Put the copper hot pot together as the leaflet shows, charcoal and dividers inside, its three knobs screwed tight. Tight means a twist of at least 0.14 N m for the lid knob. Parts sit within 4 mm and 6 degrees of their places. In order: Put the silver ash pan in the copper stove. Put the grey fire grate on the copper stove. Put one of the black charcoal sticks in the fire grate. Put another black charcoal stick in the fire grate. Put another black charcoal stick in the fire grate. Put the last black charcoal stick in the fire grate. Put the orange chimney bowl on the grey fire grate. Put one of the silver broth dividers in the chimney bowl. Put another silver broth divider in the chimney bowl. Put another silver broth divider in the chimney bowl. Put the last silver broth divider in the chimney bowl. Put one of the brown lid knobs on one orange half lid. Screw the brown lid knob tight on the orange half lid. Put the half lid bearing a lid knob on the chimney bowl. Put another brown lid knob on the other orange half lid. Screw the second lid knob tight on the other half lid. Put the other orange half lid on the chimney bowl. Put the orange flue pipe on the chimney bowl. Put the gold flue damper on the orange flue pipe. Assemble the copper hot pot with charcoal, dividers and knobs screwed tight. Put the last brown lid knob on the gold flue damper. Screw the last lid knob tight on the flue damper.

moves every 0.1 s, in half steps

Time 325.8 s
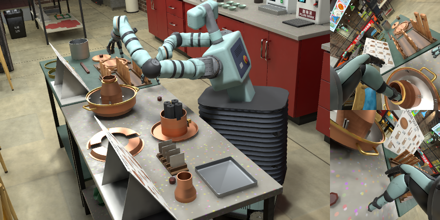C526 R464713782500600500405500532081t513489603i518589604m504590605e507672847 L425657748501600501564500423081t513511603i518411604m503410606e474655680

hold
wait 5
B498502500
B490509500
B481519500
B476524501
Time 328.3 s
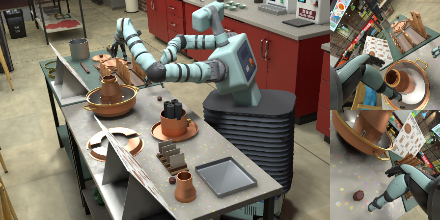C526 R470713769500600500405500532081t513489603i518589604m504590605e512672833 L431657734501600501564500423081t513511603i518411604m503410606e480655666

B507493500
B517483501
B524476502
B524475501
B518482500
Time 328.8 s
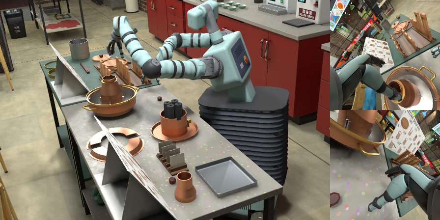C526 R464714783501600499405501532081t513489603i518589604m504590605e507672846 L425658749501600500565499424081t513511603i518411604m503410606e475655679

hold
hold
hold
hold
hold
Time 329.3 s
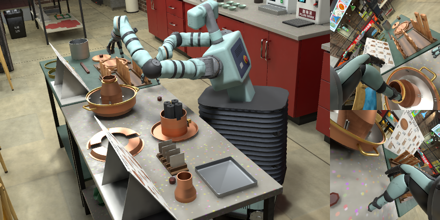C526 R464713782500600500405500532081t513489603i518589604m504590605e506672847 L425657747500600501565500424081t513511603i518411604m503410606e474655680

hold
hold
hold
hold
hold
